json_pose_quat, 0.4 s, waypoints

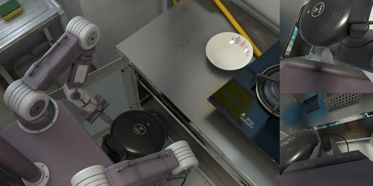R 330 -141 350, 75 25 -61, 17 -97 -18, 34. L 279 131 359, 25 -35 -90, -97 -10 -23, 0. Camera 81 -485 1729, 25 41 -88, 77 -63 -8
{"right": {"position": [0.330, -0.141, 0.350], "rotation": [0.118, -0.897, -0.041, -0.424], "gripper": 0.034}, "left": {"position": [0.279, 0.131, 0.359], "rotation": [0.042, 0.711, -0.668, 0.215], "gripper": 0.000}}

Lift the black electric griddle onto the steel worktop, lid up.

{"right": {"position": [0.308, -0.121, 0.336], "rotation": [0.139, -0.896, -0.042, -0.419], "gripper": 0.025}, "left": {"position": [0.267, 0.131, 0.343], "rotation": [0.052, 0.697, -0.677, 0.231]}}
